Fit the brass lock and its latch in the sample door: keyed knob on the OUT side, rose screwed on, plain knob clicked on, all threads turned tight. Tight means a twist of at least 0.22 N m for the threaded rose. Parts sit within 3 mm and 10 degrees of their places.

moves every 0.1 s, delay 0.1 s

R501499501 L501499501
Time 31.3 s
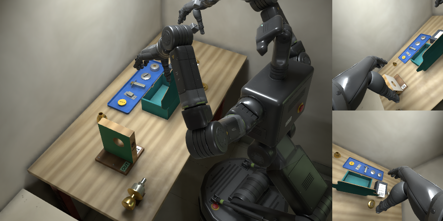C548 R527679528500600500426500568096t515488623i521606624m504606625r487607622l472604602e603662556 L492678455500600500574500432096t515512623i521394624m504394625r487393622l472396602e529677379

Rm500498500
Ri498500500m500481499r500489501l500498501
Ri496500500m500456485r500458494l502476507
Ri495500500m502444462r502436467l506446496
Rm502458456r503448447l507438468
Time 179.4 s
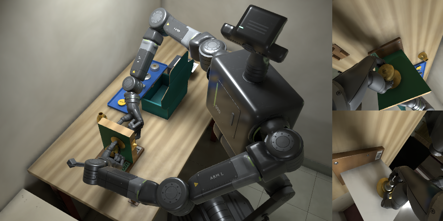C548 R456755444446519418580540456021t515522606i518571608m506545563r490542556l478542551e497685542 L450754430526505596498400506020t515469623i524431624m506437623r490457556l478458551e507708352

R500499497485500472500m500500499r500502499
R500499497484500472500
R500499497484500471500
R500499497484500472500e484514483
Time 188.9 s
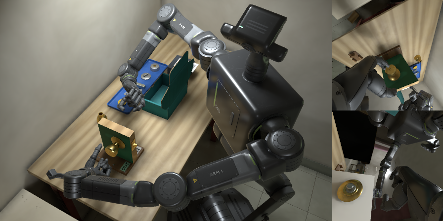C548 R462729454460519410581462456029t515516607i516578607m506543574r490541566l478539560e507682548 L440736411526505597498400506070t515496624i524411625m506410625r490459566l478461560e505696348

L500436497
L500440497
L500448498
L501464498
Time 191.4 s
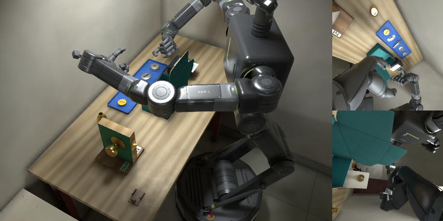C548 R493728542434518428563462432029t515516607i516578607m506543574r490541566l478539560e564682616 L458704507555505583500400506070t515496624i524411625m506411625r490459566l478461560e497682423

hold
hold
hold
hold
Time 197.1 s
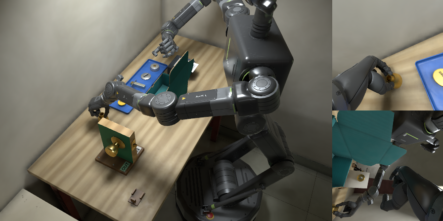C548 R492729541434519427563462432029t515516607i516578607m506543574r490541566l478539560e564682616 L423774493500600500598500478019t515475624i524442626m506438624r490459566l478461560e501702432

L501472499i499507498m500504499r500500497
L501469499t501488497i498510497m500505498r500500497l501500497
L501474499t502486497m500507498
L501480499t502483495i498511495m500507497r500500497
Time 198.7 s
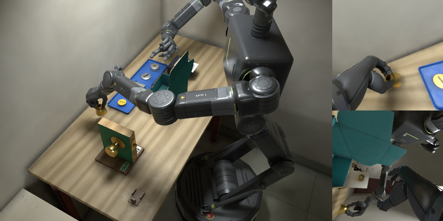C548 R492729541434519427563462432089t516492624i521604625m505588625r490541566l478539560e564682616 L424760493500600500598500478015t515471624i525442625m506441624r490458556l478458551e499696428

hold
hold
hold
Rt499509502i500492502m500496500 L502492496501500499500
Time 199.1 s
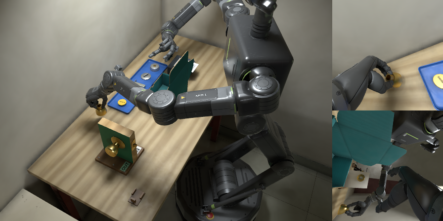C548 R492729541434519427563462432096t516488623i523605624m507606625r490541566l478539560e564682616 L424760493500600500598500478015t515471624i525442625m506441624r490457556l478458551e499696428

R502498499t499511502i500490502m500490500 L503485493502500499500
Rm500488500 L505475488506499497500
Rt500505500i500495500m500489500 L508468484510498495500
R501498495501499502500t500503500i500497500m500495500 L509461477514497492500
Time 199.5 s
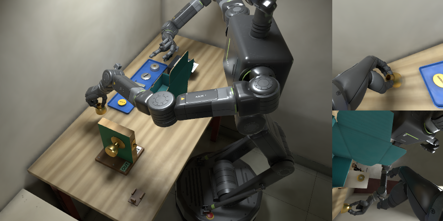C548 R492729541434519427563462432082t515499625i523596626m507596625r490541566l478539560e564682616 L425754490503600505598498479015t515471624i525442625m506441624r490457556l478458551e498694420

R499496489503498505500t500503500i500497500m500497500 L510458473516497490500
R496494479506496509500t500505500m500497500r500500499 L511459470518497488500
R493492470508494513500t501520500i500491500m500489499r500500497l501501498 L512461469520497488500
R488491458510493517500t500501500i500501500m500499500r500499500l501500500 L513465469520497487500
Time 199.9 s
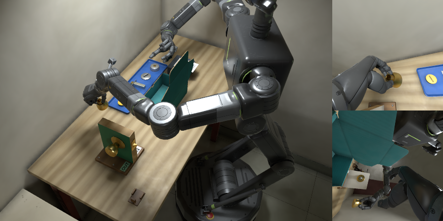C548 R491727536435517426568471433073t515503625i523592626m507590625r490541566l478539560e561682616 L429739481515595527598490482015t515471624i525442625m506441624r490457556l478458551e501691403

R484490451511492520500i500501499m500503500r500500501 L513469468520497487500
R480490445512492522500t499490499 L513473469519497487500
R478491442512492522500e453498483 L513475468519497487500
R477492441512492522500e449495478 L514478469519497486500
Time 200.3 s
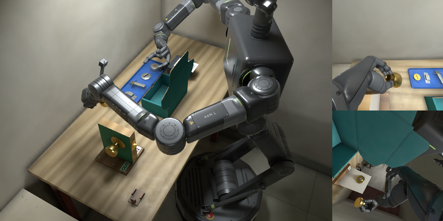C548 R484724517439512421579501439073t515503624i523592625m507591625r490540566l479539560e545683611 L434727470528581551596478482015t515471624i525442625m506441624r490457556l478458551e506693389

R477492441512493521500e448493473 L514481468520497486500
R477492441511493521500e449492469 L514485468519498486500
R477492441510494521500 L513487468519498486500
R477493442509494521500 L513491470519498486500
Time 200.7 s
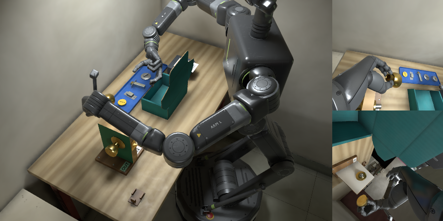C548 R474721493445507417580533450074t515502624i523592625m507591625r490540566l479539560e525680599 L439719458539559571591465478015t515471624i525442625m506441624r490457556l478458551e512697380

R476492443509495521500 L514493471519498486500
R476493443508495520500 L514497472518499486500e515512487
R476493445507496519500 L513499473518499486500
R480495453506497515500 L512502476515499488500
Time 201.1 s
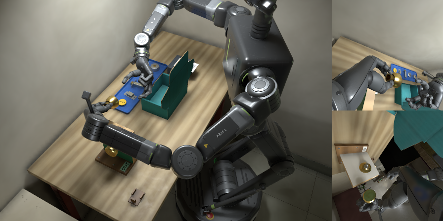C548 R465718470450502414570559461074t515502624i523592625m507591625r490540566l479539560e509675581 L444716447546531583584455470015t515471624i525442625m506441624r490457556l478458551e518702375

R484496462505498511500 L511504481512500490500
R489497475503499507500 L508503486508500494500t504478493i496514494m500509496
R493498485 L506502492505500496500
R497499494 L503500497503500498500
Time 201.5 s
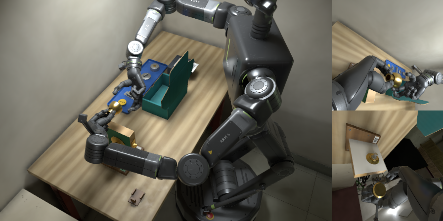C548 R458717456452500412562571466074t515502624i523592625m507591625r490540566l479539560e502673570 L448717440548512587579450463015t515472624i524442625m506441624r490457556l478458551e521706373

R500499499
hold
hold
hold
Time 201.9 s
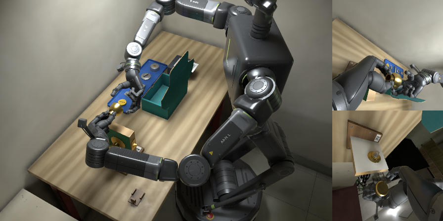C548 R457717455452500412562571466074t515502624i523592625m507591625r490540566l479539560e502673569 L448717439548510587578450462015t516472624i523442625m506441624r490457556l478458551e521707373

hold
hold
R501500503 L502499503
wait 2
L501498501
hold
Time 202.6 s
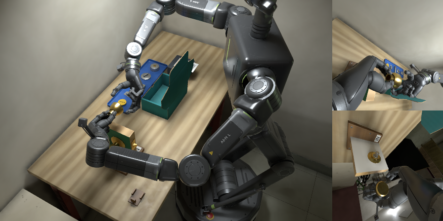C548 R457717456452500412562571466074t515502624i523592625m507591625r490540566l479539560e502673569 L448717440548510587578450462015t516472624i523442625m506441624r490457556l478458551e521707373

Lt502478493
R501499500499500501500t500506500i500494500m500495500
R500500497497501502500t500507500i500493500
R499501493496501502500t500507500i500493500m500495500
R497501489496501502500t500506500i500494500m500495500
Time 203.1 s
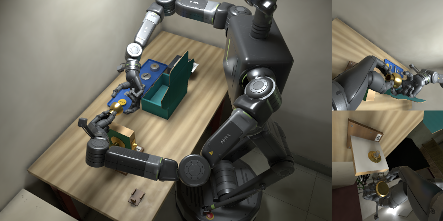C548 R457718454451497413561571463063t515508624i523585625m507587625r490540566l479539560e502676569 L448717440548510587578450462015t515472624i523442625m506441624r490457556l478458551e521707373

R495500488497501502500t500505500i500494500m500495500
R496499489t500505500i500494500m500495500 L501499501
R497498494t500504500i500495500m500495500 Lt501478493i498514495
Rt500504500i500496500m500495500
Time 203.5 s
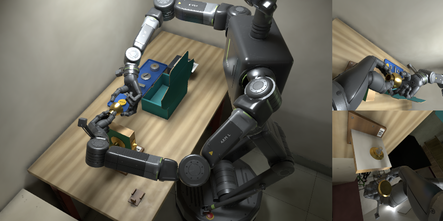C548 R455718450450494413559571461051t515514624i523578625m507581625r490540566l479539560e500678566 L448717440548510587578450462015t515472624i523442625m506441624r490457556l478458551e521707373

R501499500t500504500i500496500m500495500
R501499501t500499500i500501500m500495500
Rt501500500i500501500m499500500
Rt502517498i499493499m500494498r500500499l500500499
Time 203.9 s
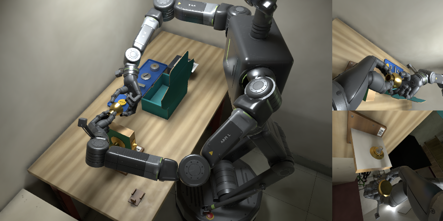C548 R455718450450494413559571461049t514513624i524578625m506577625r490540566l479539560e500678566 L448717440548510587578450462015t514472624i523442626m506441624r490457556l478458551e521707373

Rt504537490i499482497m499484495r500500497l500500497
Rt506551479i498474493m499475490
Ri498474493r500500497
Rt506550478i497472492m500473490r500500497l501501497
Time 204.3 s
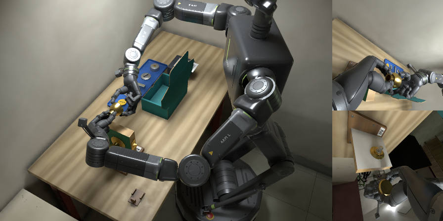C548 R455718450450494413559571461043t515518624i524577625m505576625r490540563l479539557e500678566 L448717440548510587578450462015t514472624i523442626m506441624r490457556l478458551e521707373

hold
Rr500500497
Rr500500497l500500498
Lt502481494i499511495m500507497
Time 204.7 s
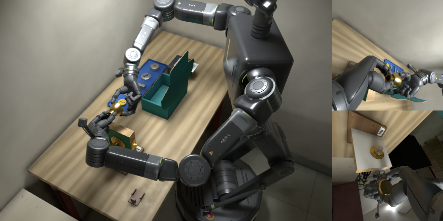C548 R455718450450494413559571461043t515518624i524576625m507576625r490540560l479540554e500678566 L448717440548510587578450463015t514472624i523442626m506441624r490457556l478458551e521707373

Rt506551477i497472492r500501497l500500498 Lt501492498i499505498m500503499
Rt506550477m498474490l500501498 L501498500t500501500i500499500m500499500
R504502505t505543483i497477494m498478492r500501498 L500497496t500501500m500499500
R507505511t504538487i497480495m499481494r500501498 L500494491t500501500i500498500m500498500
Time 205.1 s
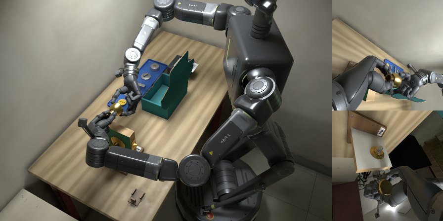C548 R455718450450494413559571461043t515518624i524576625m506576625r490541557l478541552e500679566 L448717439548510587578450462019t514474624i523441626m506439624r490457556l478458551e521707373

R513514519501500499500l500501499 L501490482t500502500i499498500m500498500
R517522524r499501499 L503485473t500504500i499494500m500496500r500500501l500500501
R521534528502499499500 L507480465t501509500i500486500m500490501r500500503l501502503
R522542528502499499500 L512476463t501510500i501484500m500487501r500501503l501503504
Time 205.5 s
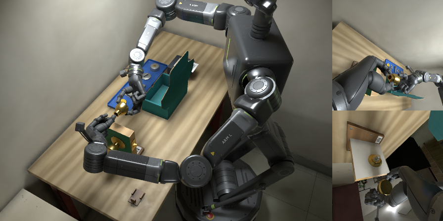C548 R461727458450496413560571462043t515518624i524576625m506576625r490542556l478542551e504683573 L449712429548510587578450463028t514478624i522435626m506434625r490458557l478459552e523704370

R521549525503499499500e512526516 L514475466t501506500m500489501r500502506l500501504e512485482
R518550518503499499500e509527508 L515478474t500502500r500501504l500500502
R513546510e506526501 L512483482i500499500r500500504l500500502
R507538503502499499500e503524495 L509488489r500500502l501500502
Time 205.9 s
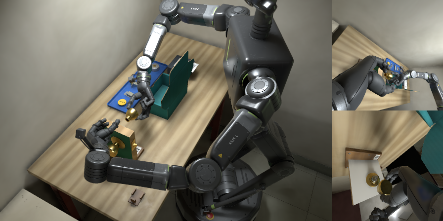C548 R468746465452499413561571466043t515518624i524576625m506576625r490542556l478542551e508694578 L454704418548510587578450463045t515484624i523423626m506424626r490459563l478460556e527699363

R502526498e500516492 L505493496r500500502
R500516496501500499500e498510492 L503497499r500500502l501500502
R500507497
Lr500501501
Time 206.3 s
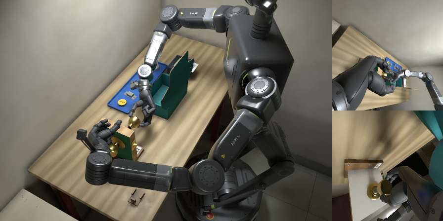C548 R468754464452501412562571467043t515518624i524576625m506576625r490542556l478542551e508699575 L454703416548510587578450463045t515483624i523423626m506423626r490459565l479460559e528698362

Lr500501501l500501501
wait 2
R500498500
R499498499
R498499497499499500500
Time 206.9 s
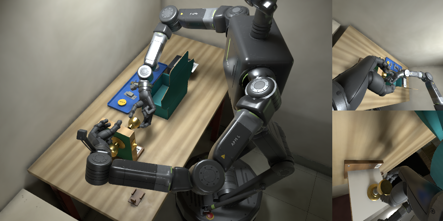C548 R468754464452501412562571467043t515518624i524576625m506576625r490542556l478542551e508699575 L455702416548510587578450462045t515483624i523423626m506423626r490460566l478461560e528698362

R498499496
R497499494
R497498494500500501500
R497498495
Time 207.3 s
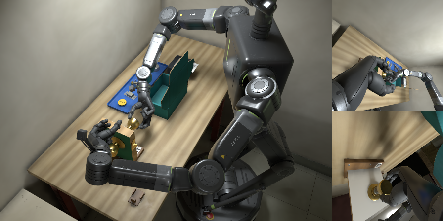C548 R466754462453501412563570467043t515518624i524576625m506576625r490542556l478542551e507700572 L455702416548510587578450462045t515483624i523423626m506423626r490460566l478461560e528698362

R498499497
hold
hold
hold
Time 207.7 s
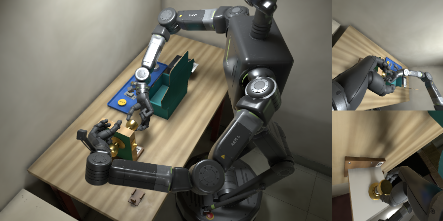C548 R465754460453501412562571467043t515518624i524576625m506576625r490542556l478542551e506700571 L455702416548510587578450462045t515483624i523423626m506423626r490460566l478461560e528698362

R501499499
R499499497
R498499494
R496499492
R496499491
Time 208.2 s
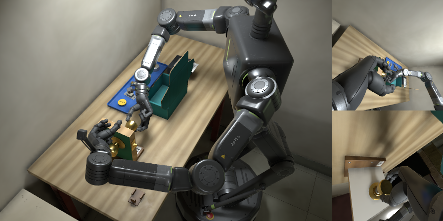C548 R465754458453501412562571467043t515518624i524576625m506576625r490542556l478542551e505700569 L455702416548510587578450462045t515483624i523423626m506423626r490460566l478461560e528698362

R495499491
R495498491t504541486i497478495m500480494r500501500
R494498488t505545483i497475494m499477493
R493498487t506550479i497474493m499475491
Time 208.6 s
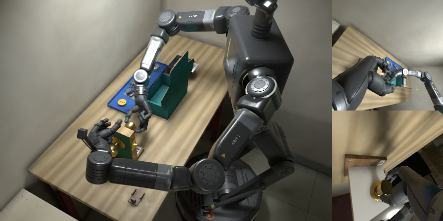C548 R464755457453501412563571467043t514518624i524576625m506576625r490542556l478542551e504700567 L455702417549510587578450462045t515483624i523423626m506423626r490460566l478461560e528698363

R493498487t507551477i498472492m499474490
Rt508551477 L499500497500500500500
R495497490
hold
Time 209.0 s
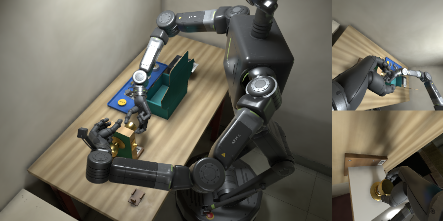C548 R463755456453501412563571467041t513518624i525574625m506574624r490543556l478542551e504701566 L455702417548511587578450463045t515483624i523423626m506423626r490460566l478461560e528698363

hold
R498498496t506540486i497480495m500481494
R500498500t502515498i499493499m500493499
R500498501t500499500i500501500m499500500
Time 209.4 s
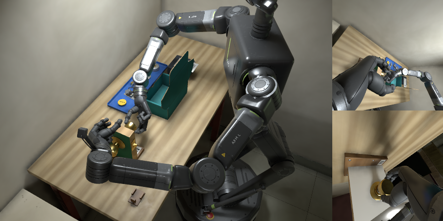C548 R463755456453501412563571467042t513518624i525575625m506575624r490543556l478542551e504701567 L455702417548511587578450463045t515483624i523423626m506423626r490460566l478461560e528698362

R501498501t500499500i500501500m500501500
R502498504t500499500i500502500m500502500
R506498509t500498500i500502500m500502500
R510498518t501494499i500505500m500505500r500499501l500499501
